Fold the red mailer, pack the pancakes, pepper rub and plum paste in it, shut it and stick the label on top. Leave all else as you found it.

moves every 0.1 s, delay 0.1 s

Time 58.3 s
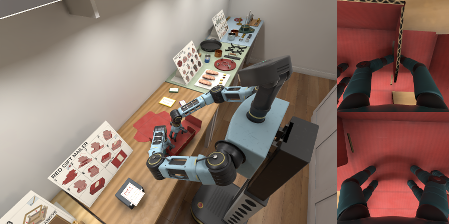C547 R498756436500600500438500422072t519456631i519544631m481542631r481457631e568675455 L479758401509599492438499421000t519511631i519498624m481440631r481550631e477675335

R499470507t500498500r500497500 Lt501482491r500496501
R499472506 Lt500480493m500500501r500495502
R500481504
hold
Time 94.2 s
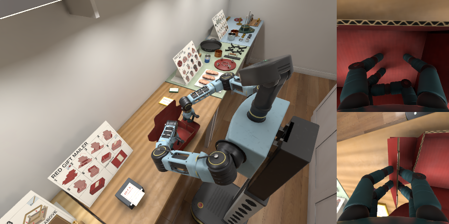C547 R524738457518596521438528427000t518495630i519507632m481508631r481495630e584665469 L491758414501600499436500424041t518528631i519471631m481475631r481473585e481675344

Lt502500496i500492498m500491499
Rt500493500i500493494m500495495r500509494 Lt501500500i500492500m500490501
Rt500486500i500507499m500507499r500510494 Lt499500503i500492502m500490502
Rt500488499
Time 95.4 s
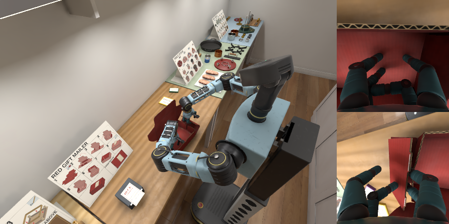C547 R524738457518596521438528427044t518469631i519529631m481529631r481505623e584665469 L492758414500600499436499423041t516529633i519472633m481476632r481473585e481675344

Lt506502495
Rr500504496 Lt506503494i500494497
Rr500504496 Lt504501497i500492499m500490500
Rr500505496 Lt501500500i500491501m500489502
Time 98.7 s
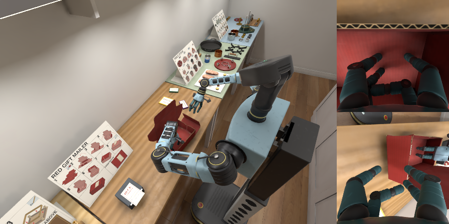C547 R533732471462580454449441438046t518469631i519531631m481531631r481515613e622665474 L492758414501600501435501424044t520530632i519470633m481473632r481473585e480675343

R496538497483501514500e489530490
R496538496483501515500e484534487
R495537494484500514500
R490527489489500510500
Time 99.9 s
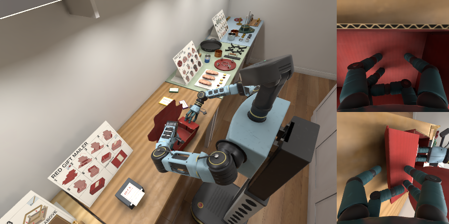C547 R522747458449562440460421453046t518469631i519531630m481531631r481516613e613677469 L492758414501600501435501424044t520531632i519470633m481474632r481473585e481675343

R485487483517500486500i500501501
R485491483518500487500t500502499
R484495482518501489500t501504499
R484499482519501491500t501505499
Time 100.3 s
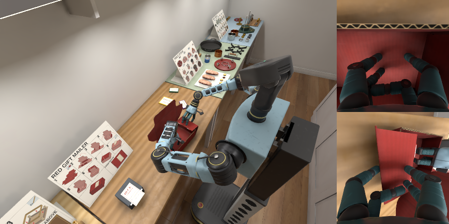C547 R517742452462582457448443437048t518467631i519531631m481532631r481518610e607668473 L492758414501600501435501424044t520531632i519470633m481474632r481473585e480675343

R486502483520501494500t501506499
R490507487521502496500t500506500
R494511492521502499500t499505500i500499500
R497514495521503500500t498502501i500498499
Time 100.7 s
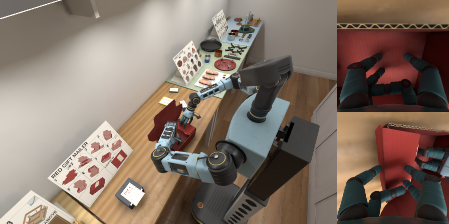C547 R513743447468592479443463426044t519472630i519532631m481532631r481518610e600667473 L492758414501600501435501424044t520531632i519470633m481474632r481473585e480675343

R499514497520503501500t498497501i500497499
R499511498515502500500t498493502i500497499
R499509498t499490501r500501499
Rt501496500r500501498
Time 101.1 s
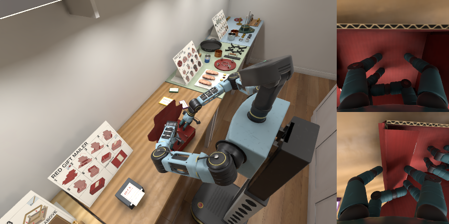C547 R513746447466594500441479422046t517469632i519530630m481532631r481520607e597667473 L492758414501600501435501424044t520531632i519470633m481474632r481473585e481675343

Rt501501499i500500501r500502497
hold
hold
R500505499
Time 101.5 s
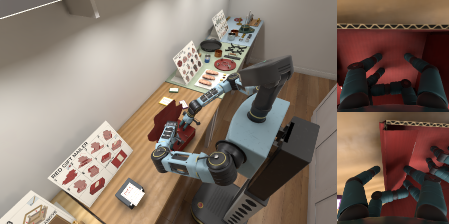C547 R513747447467594501441480421047t518467631i519530631m481532631r481522602e597668472 L492758414501600501435501424044t520531632i519470633m481474632r481473585e480675343

Rt501517500i500491501m500490501r500501499
Rt501519499i500488499m500484497r500502497
Rt501519499i500489499m500484497r500502496
Rt500521496i500495499m500484496r500501497
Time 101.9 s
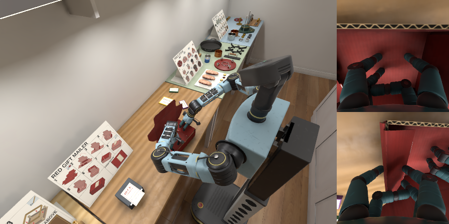C547 R513747447467594501441481421031t519477633i519524632m481524631r481523600e597668472 L492758414501600501435501424044t520531632i519470633m481474632r481473585e480675343

Rt500523494m500485496r500502497
Rt500523492m500485495r500502497
Ri501497499m500485495
Rt500518493i501496499m500485495r500502497
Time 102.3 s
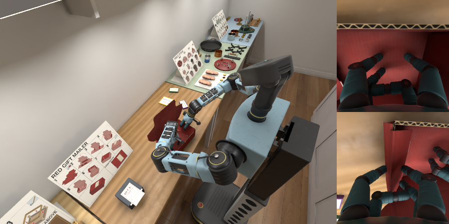C547 R513747448467595502441481421026t518483632i519525632m481521630r481523598e597668473 L491758414501600501435501424042t519531632i519472632m481476632r481473585e480675343

hold
hold
R499503497
R500503498
R501504500e502498501
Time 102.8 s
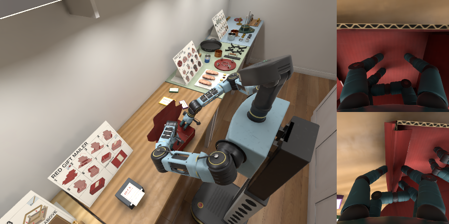C547 R513747448467594502442481421024t518484632i519524631m481520629r481523597e597668473 L491758414501600500435501424042t519531632i519473632m481476632r481473585e480675343

R502504500
R502505501
R502505502
R501506501501501498500
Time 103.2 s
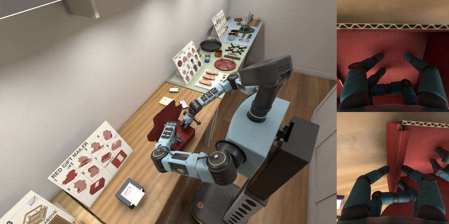C547 R514748449467594501442481421021t518488631i519525631m481519629r481524594e598667473 L491758414501600501435501424042t519531632i519473632m481476632r481473585e480675343

R501508500503502496500t500512495m500485494r500501501
R500509498505503495500t500514494r500501500
R500510498505503494500t500515493r500501498
R500511498506503493500t500515493i500495499m500486495r500501498
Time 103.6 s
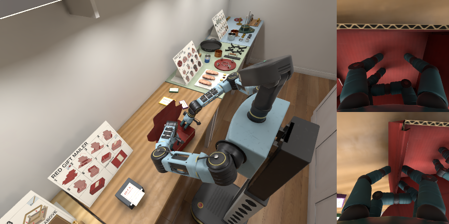C547 R514748449470595506440486421018t518491630i519525631m481519628r481525591e595667472 L491758414501600501435501424042t519530632i519473632m481476632r481473585e481675343

R500512498506503493500t500515492r500502496
R499512498506504493500r500501496
R499512497506504493500
R499512497506504493500
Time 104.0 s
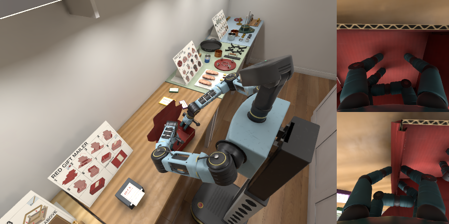C547 R514749450476596514437496422013t518494628i519523631m481518628r481526585e591668471 L491758414500600501435501424042t519531632i519473632m481476632r481473585e481675344

R499512497506503493500
R499513497506503493500
R499513496506503493500i500496500
R498513496505504494500
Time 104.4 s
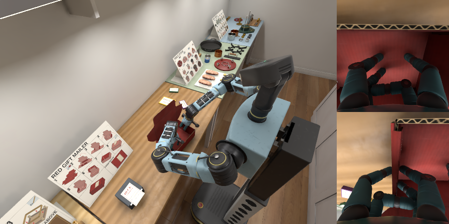C547 R514750450483596522435506424010t517495627i519521631m481516627r481525582e586669469 L491758414500600501435501424042t519531632i519473632m481476632r481473585e481675344

R498513496504503494500
R498514496504503495500
R498515496504503494500
R498515496505503494500
